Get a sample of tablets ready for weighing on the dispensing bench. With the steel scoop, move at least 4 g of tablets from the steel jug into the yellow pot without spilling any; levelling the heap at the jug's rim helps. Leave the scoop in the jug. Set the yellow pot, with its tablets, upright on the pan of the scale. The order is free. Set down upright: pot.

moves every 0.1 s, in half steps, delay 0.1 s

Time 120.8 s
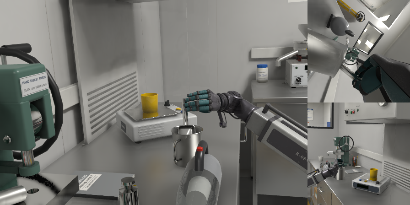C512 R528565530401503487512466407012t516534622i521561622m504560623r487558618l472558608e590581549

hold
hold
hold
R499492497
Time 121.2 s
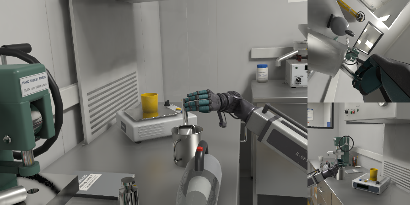C512 R527565530401503487512466407012t516534622i521561622m504560623r488558618l472558608e590581549

R499480497e502480501
R499466497t499520492i500491498r501497499e501466498
R498454499e502454501
R498448499e499450502
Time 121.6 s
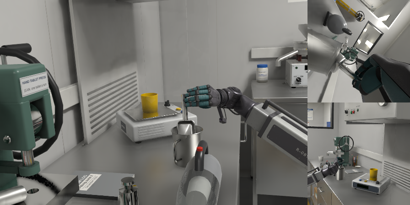C512 R527561530401503487512466407012t516534622i521561622m504560623r488558618l472558608e590577549

R499448497e502450501
R499460497e502460501
R499462497t499519492i500493498m500494497e502462501
R498456499e502456501
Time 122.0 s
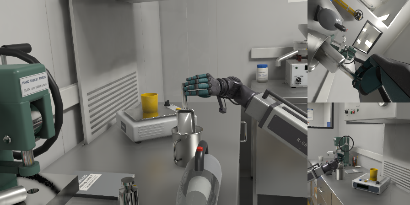C512 R527550530401503487512466407012t516534622i521560622m504560623r488558619l472558608e590567549

R498460499e501460503
R499458497e502458501
R499456497e502456501
R499456497e502454501
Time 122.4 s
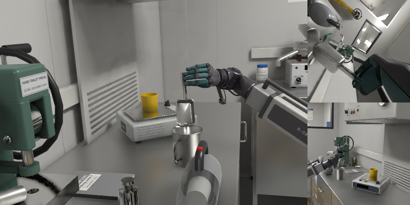C512 R527542530401503487512466407012t516533622i521560622m504560623r488558619l472558608e590558549

R498458499e502456501
R498464499e502462501
R499476497e503474499
R499490497
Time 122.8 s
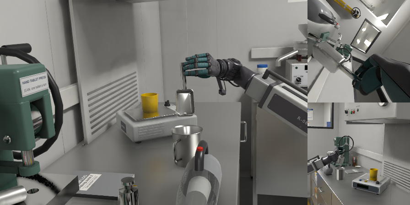C512 R527533530401503487512466407012t516533622i521560622m504560623r488558619l472558608e590549549

hold
R498498499
hold
hold
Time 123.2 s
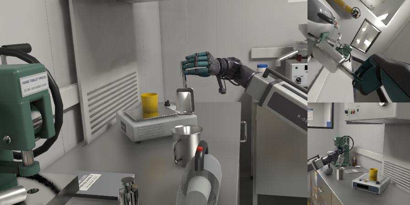C512 R528532530401503487512466407012t516533622i521560622m504560623r488558619l472558608e590548549

R526502516494502499500
R554504535488504501500
R571506551485504504500
R571508562483504503500
R565508575481506503500
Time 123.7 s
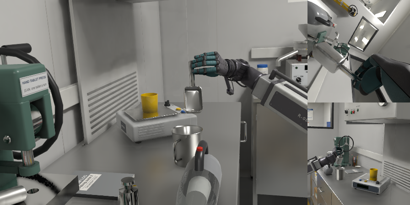C512 R537533537401500489510460409012t516533622i521560622m504560623r488558619l472558608e599552553

R555506583481508503500
R544506589483510503500
R535506594483510503500
R527506597483510503500
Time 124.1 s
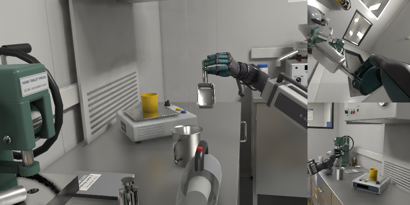C512 R550534554400497494507449415012t516533622i521560622m504560623r488558619l472558608e610557564

R518506598482512505500
R504506596482516507500
R488504591478516510500
R464504580477518512500
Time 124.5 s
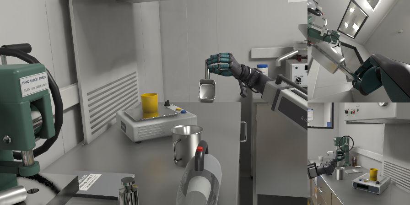C512 R554536575400493503502438421012t516533622i521560622m504560623r488558619l472558608e614562577

R446506568476520514500
R434506556476522515500
R431506548476520515500
R438504536479518513500
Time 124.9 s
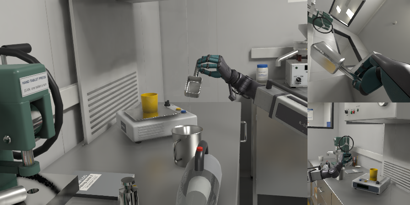C512 R545537591403485517500426433012t515533622i521560622m504560623r488559619l472558608e606569583

R452502525485514509500m500495498r500496498
R471502511491508505500
hold
hold
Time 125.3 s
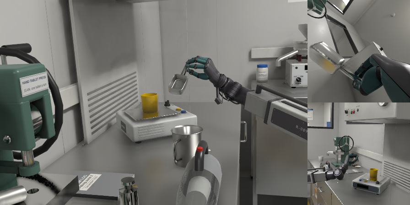C512 R535537598406481527500419442012t515533622i521560622m504560623r488559619l472558608e597573583

hold
hold
hold
R500496496
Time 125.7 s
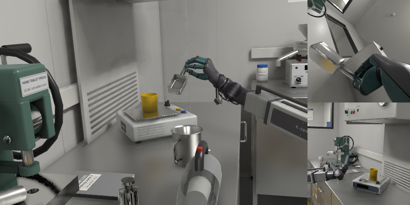C512 R535537598406481528500419442012t515533622i521560622m504560623r488559619l472558608e597573582

hold
hold
hold
R514490482509498495500
R531482465520494489500
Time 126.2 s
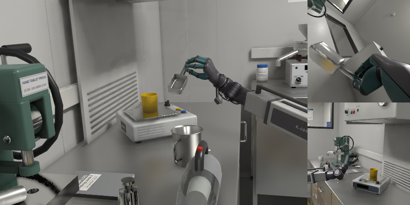C512 R535537598406481528500419442012t515533622i521560622m504560623r488559619l472558608e597573582

R543478453527492484500
R545476448530490482500
R547474442530490481500
R545472439530488481500
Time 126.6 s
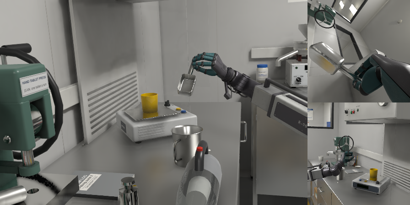C512 R542534590404485522495428431012t515533622i521560622m504560623r488559619l472558608e606564580

R540472430532488481500
R531472420532488481500
R519470408531488483500
R503468399530490487500
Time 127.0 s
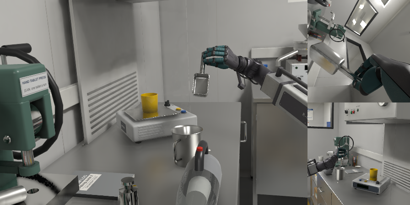C512 R552528574401497511492450414012t515533622i521560622m504560623r488559618l472558608e614551574

R490470395528490491500t502519492r500497499
R478472392527490492500
R466470395529490493500
R455470399528492495500
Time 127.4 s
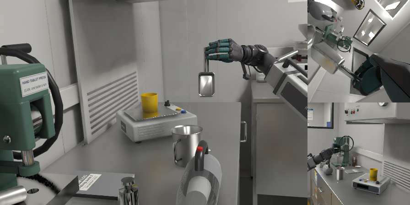C512 R550523553400503505494470405012t515533622i521560622m504560623r487559618l472558608e613540560

R445470406528494497500t501520492
R439470410527494499500
R433470414529494500500
R435472419529496500500
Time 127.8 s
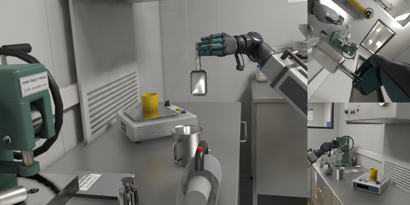C512 R540517533400506502497490401012t516534622i522560622m504560623r487559618l472558608e603529546

R446476434522496499500
R462482453515496500500t500520492i499492498
R478490475
hold
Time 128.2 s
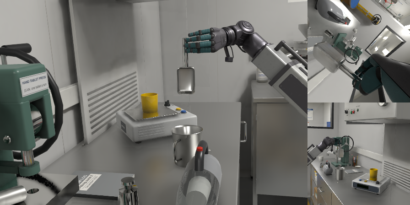C512 R529512520400506501500507400012t516534622i521561622m504560623r487559618l472558608e593520536

R497498497
hold
hold
hold
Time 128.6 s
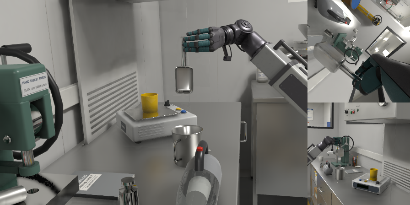C512 R528511519400506500500507400012t516534622i521561622m504560623r487559618l472558608e592520535

R496502498
hold
Ri500491497
hold
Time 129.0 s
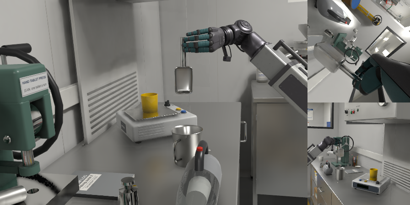C512 R528512519400506500500507400012t516534622i521561622m504560623r487559618l472558608e592520535

hold
hold
R498502499
R498512499e501510498
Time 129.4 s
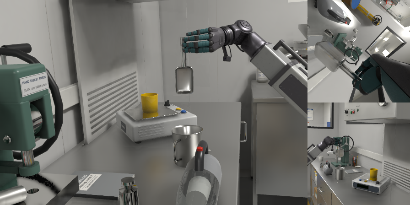C512 R528512519400506500500507400012t516534622i521561622m504561623r487559618l472558608e592520535

R498524499e503522499
R499534497t498519492i500489497e502534501
R499542497e501542498
R496552498e501550498
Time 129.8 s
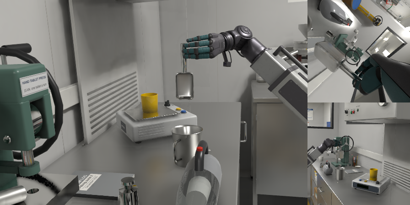C512 R528518519400506500500507400012t516534622i522561622m504561623r487559618l472558608e592525535

R496556498e500554500
R498548499e501546498
R499540497e502540501
R499540497e503538499
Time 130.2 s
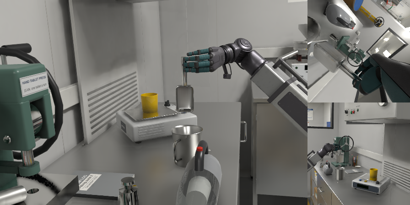C512 R528528519400506500500507400012t516534622i522561622m504561623r487559618l472558608e592536535

R498538499e500538500
R498540499e501540503
R498546499e503544499
R499546497e502546501
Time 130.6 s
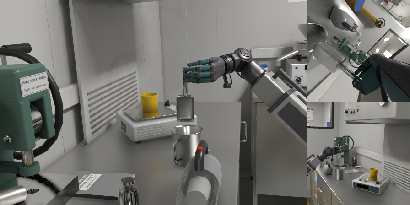C512 R528537519400506500500507400012t516534622i522561622m504561623r487559618l472558608e592544535

R498542499e500542500
R498538499e500538500
R498542499e500542500
R499544497e501544498
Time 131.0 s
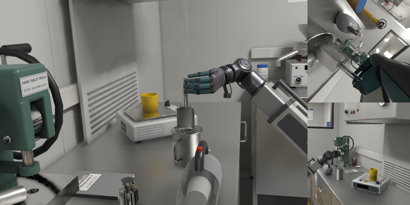C512 R528546519400506500500507400012t516534622i522561622m504561623r487559618l472558608e592553535

R499546497e503544499
R498538499e500538500
R498530499e500530500
R498520499e500520500
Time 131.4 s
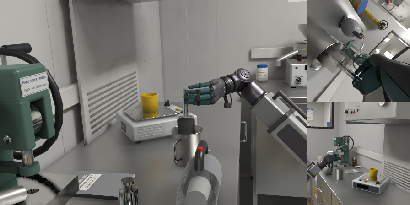C512 R528555519400506500500507400012t516534622i522561622m504561623r487559618l472558608e592562535

Re498510499
hold
R499500497
hold
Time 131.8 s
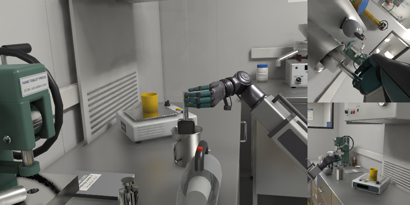C512 R528557519400506500500507400012t516534622i522561622m504561623r487559618l472558608e592565535

hold
R498518484514502498500
R496534470528506495500
R496544463533506495500
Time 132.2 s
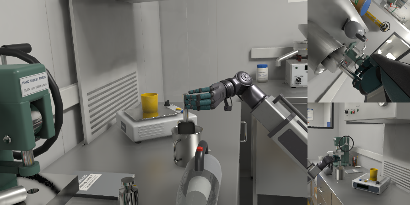C512 R528559517400507502499514401012t516534622i522561622m504561623r487559618l472558608e592565534

R496546465533506495500
R496548465533506495500
R493546466530506496500
R495534476521506496500
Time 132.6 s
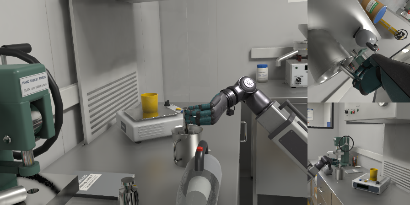C512 R527568511401508508496535406012t516534622i522561622m504561623r487559618l472558608e593568523

R497522488510502498500
R503512497501486498500
R509506504498470499500
R511504509496464498500
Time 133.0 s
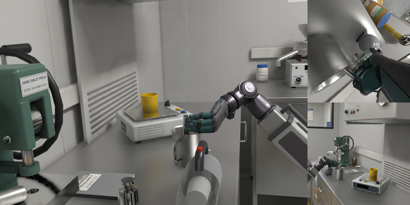C512 R527573507401509507497543410012t515534622i522561622m504561623r487559619l472558608e593571519

R511504509496462498500
R510504511496462498500
R510504511496460498500
R510504513496460498500t505517493i498492498m500493498r500501500
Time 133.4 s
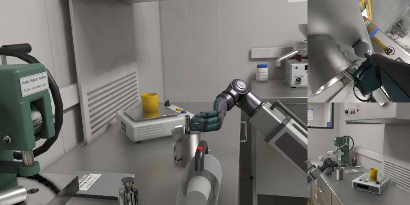C512 R530574508403509477524541412000t513545618i522555621m504557622r488557618l472558608e589571531

R507504510498466499500i499496499m500496499r500502501l500502500
R499502502498492499500t502489505i500509502m500502501r500503502
R491500491498520499500i500505501r500500501
R489500486498536499500i500502500
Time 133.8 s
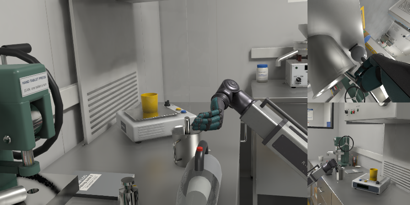C512 R531574509407509464536539416000t515544619i521559622m504556622r488560619l472560608e583571539

R491500490500528500500m500501501
R497500497500512500500
Ri500499500
Ri500499500
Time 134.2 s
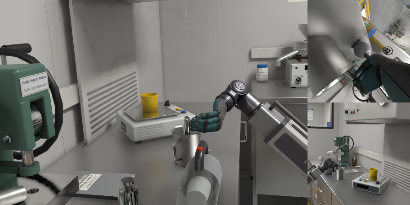C512 R530574508403509479523539411006t515537622i521559622m504558623r488558619l472560608e588572532

hold
hold
hold
hold
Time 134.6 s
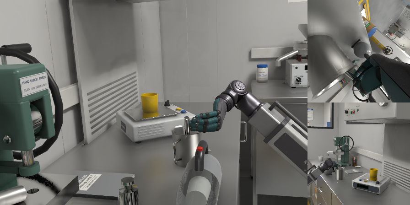C512 R530574508403509479523539411006t515537622i521558622m504558623r488558619l472560608e588572532

hold
hold
hold
hold
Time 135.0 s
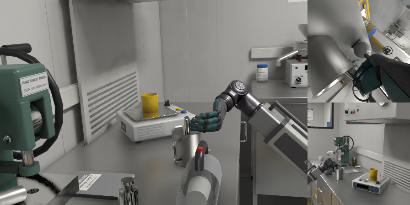C512 R530574508403509479523539411006t515537622i521558622m504558623r488558619l472560608e588572532

hold
hold
hold
hold
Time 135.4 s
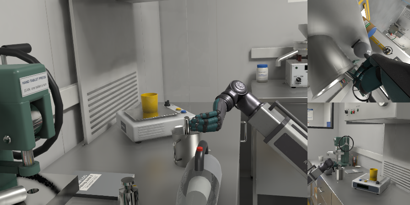C512 R530574508403509479523539411006t515537622i521558622m504558623r488558619l472560608e588572532

hold
hold
hold
hold
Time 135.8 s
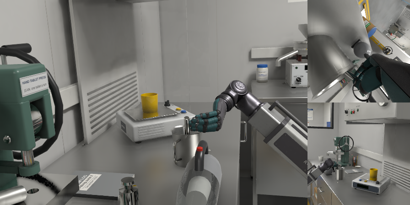C512 R530574508403509479523539411006t515537622i521558622m504558623r488558619l472560608e588572532

hold
hold
hold
hold
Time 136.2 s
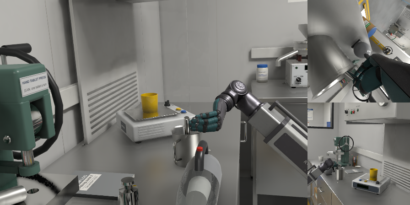C512 R530574508403509479523539411006t515537622i521558622m504558623r488558619l472560608e588572532

hold
hold
hold
hold
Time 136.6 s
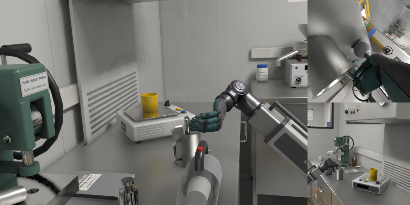C512 R530574508403509479523539411006t515537622i521558622m504558623r488558619l472560608e588572532

hold
hold
hold
hold
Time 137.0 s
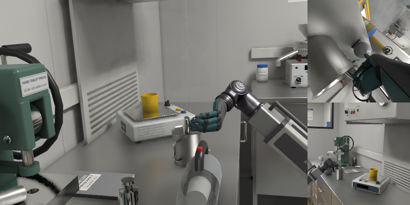C512 R530574508403509479523539411006t515537622i521558622m504558623r488558619l472560608e588572532

hold
hold
hold
hold
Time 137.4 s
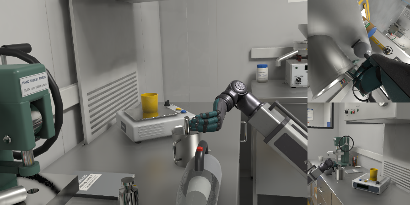C512 R530574508403509479523539411006t515537622i521558622m504558623r488558619l472560608e588572532

hold
hold
hold
hold
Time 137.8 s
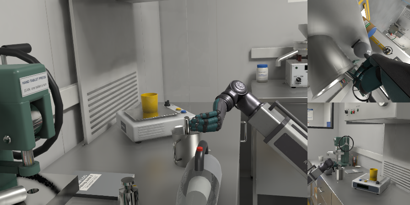C512 R530574508403509479523539411006t515537622i521558622m504558623r488558619l472560608e588572532

hold
hold
hold
hold
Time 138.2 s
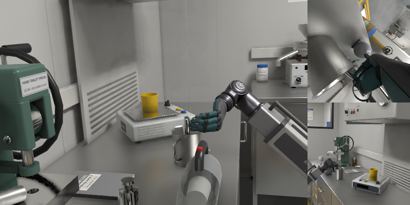C512 R530574508403509479523539411006t515537622i521558622m504558623r488558619l472560608e588572532

hold
hold
hold
hold
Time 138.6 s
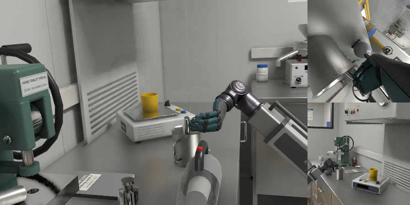C512 R530574508403509479523539411006t515537622i521558622m504558623r488558619l472560608e588572532

hold
hold
hold
hold
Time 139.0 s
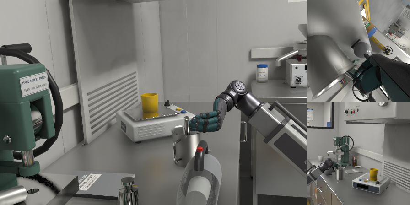C512 R530574508403509479523539411006t515537622i521558622m504558623r488558619l472560608e588572532

hold
hold
hold
hold
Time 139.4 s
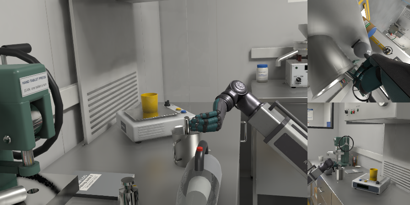C512 R530574508403509479523539411006t515537622i521558622m504558623r488558619l472560608e588572532

hold
hold
hold
hold
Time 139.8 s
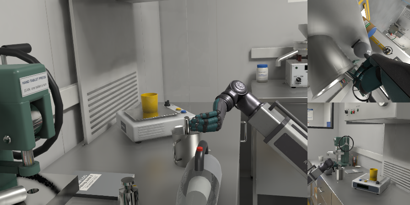C512 R530574508403509479523539411006t515537622i521558622m504558623r488558619l472560608e588572532

hold
hold
hold
hold
